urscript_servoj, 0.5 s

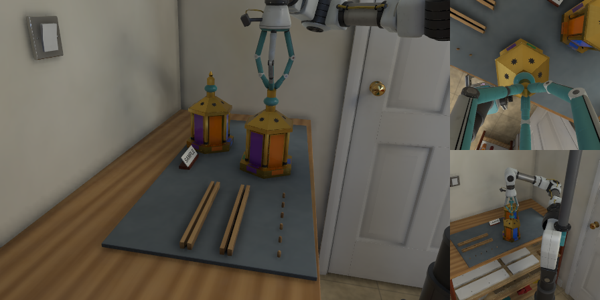R joints 73 83 -55 108 -88 111 -25, 383 -428 257, -5 -4 -100, -65 -76 6, 8, tips 0 -8 199, 9 6 199, -10 7 199. Torso joints 421. Base. Camera 915 326 441, -42 -82 -38, -89 45 2
servoj([1.2696, 1.4429, -0.9559, 1.8767, -1.5425, 1.9350, -0.4424])
rq_move(244)
set_thumb([0.000, -0.008, 0.199])
set_index([0.009, 0.006, 0.199])
set_middle([-0.010, 0.007, 0.199])
set_torso([0.421])
set_base([0.000, 0.000, 0.0000])

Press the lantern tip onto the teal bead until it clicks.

servoj([1.2608, 1.4463, -0.9603, 1.8818, -1.5462, 1.9217, -0.4419])
rq_move(255)
set_thumb([0.000, 0.002, 0.195])
set_index([-0.005, -0.002, 0.194])
set_middle([0.005, -0.003, 0.193])
set_base([0.000, 0.000, 0.0002])
